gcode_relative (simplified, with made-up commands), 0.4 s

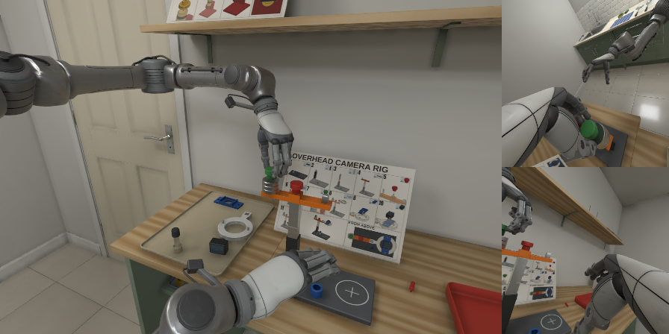R 709 78 224, 46 59 -66, 75 14 64, 104, tips 9 -10 133, 25 112 135, 6 113 135, -11 113 131. L 656 338 336, -1 1 -100, -51 86 1, 40, tips 14 -23 134, 26 -79 135, 7 -78 136, -11 -45 64. Base. Camera 640 -343 624, -5 92 -38, 100 5 -1

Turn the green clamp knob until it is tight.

T2 G91 G1 X-0.4 Y-0.7 Z-0.1 A0.1 B0.4 C40.5 S40.6
T2 M100 (index) -0.1 1.0 0.3
T2 M100 (middle) 0.0 0.0 -1.0
T2 M100 (ring) 0.0 1.2 4.5
